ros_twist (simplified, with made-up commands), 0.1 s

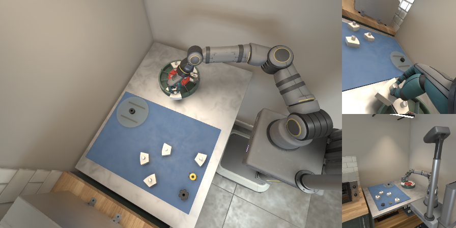R 598 2 118, -10 14 -98, 81 58 0, 3, tips 13 28 105, 13 51 105, 6 37 56. Base. Camera 374 345 855, 24 -28 -93, -90 -43 -10

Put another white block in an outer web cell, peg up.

twist: {linear: {x: -0.008, y: -0.141, z: -0.026}, angular: {x: 0.00, y: 0.01, z: 0.44}}
gripper: {position: 0.000}
thumb: {thumb_x: 0.000, thumb_y: 0.000, thumb_z: 0.000}
index: {index_x: 0.000, index_y: 0.000, index_z: 0.000}
middle: {middle_x: 0.000, middle_y: 0.000, middle_z: 0.000}
cmd_vel: {linear: {x: 0.000, y: 0.000}, angular: {z: 0.00}}
